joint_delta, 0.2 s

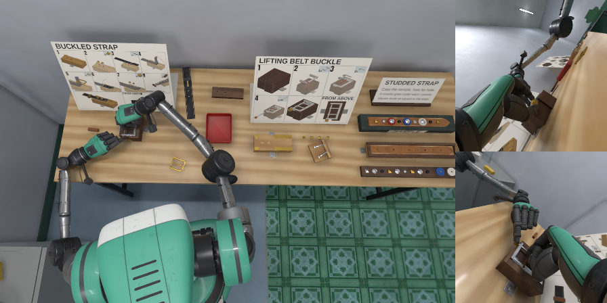R joints 86 1 -53 51 93 -72 -53, 601 136 65, -1 25 -97, -3 97 25, 0, tips 21 44 80, 17 51 125, 6 43 74, -10 40 66, -22 39 60. L joints 29 41 -9 93 132 -61 -101, 559 168 50, 50 -71 -49, 12 62 -78, 2, tips 15 -35 123, 16 -60 124, 7 -45 63, -10 -42 56, -22 -42 51. Torso joints 168. Base. Camera 121 -187 1149, 28 -5 -96, -17 -99 1

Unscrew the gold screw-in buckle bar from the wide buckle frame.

R501498500495500500497500t500500500i499504501m500500501r500500500l500499500 L501501498499499501504498t502491497i501509497m500500500r500499499l501501501 B500500500
